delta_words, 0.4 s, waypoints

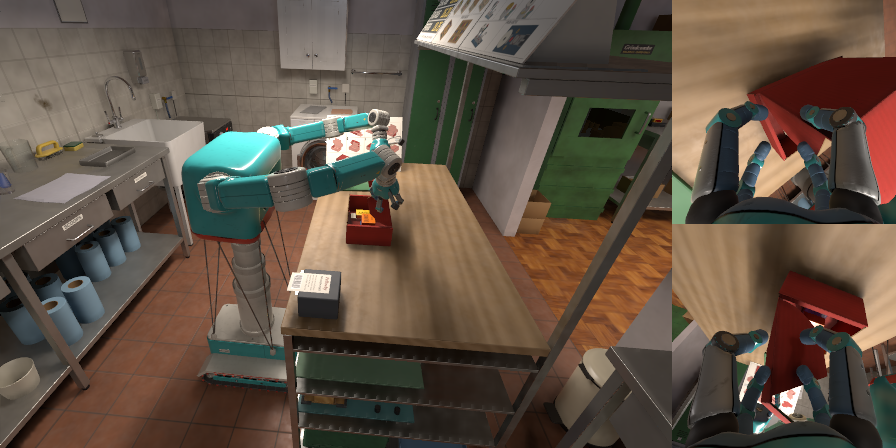R 179 494 964, 16 84 51, -86 -14 49, 49, tips 0 -32 123, 32 0 123, 0 31 123, -32 0 123. L 197 498 1240, 7 85 -52, 36 -51 -78, 51, tips 0 32 123, 32 0 123, 0 -32 123, -32 0 123. Base. Camera 688, 1 52 85, 100 -3 0

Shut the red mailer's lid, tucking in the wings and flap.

R left 13 down 6 away 1 tipnear 1 tipright 7 open 4t500499500i500500500m500505501r500500500 L left 14 down 6 tipnear 1 tipright 7 close 1t500499500i501500500m500499499r496500501 B500500500
